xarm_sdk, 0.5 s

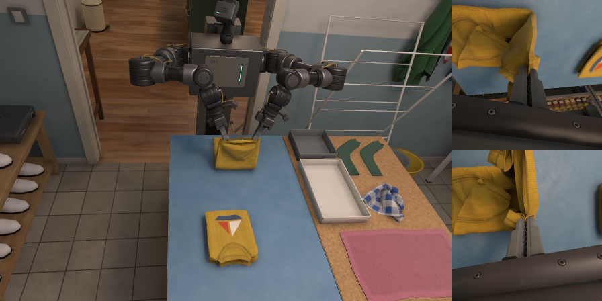R 515 -40 1004, 20 37 -91, 97 8 25, 3. L 516 95 1003, 19 -37 -91, 96 -11 24, 3. Base. Camera 1520 -261 1889, -71 17 -68, 12 99 11
right.set_servo_cartesian([515.4, -40.5, 1004.2, 164.9, -20.0, 100.1])
right.set_gripper_position(26)
left.set_servo_cartesian([516.3, 95.2, 1003.3, 165.0, 19.7, 78.5])
left.set_gripper_position(26)
base.move(0.0, 0.0, 0.0)

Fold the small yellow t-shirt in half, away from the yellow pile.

right.set_servo_cartesian([515.6, -40.9, 1003.0, 164.8, -20.0, 100.2])
left.set_servo_cartesian([516.3, 94.6, 1002.3, 165.0, 19.7, 78.5])
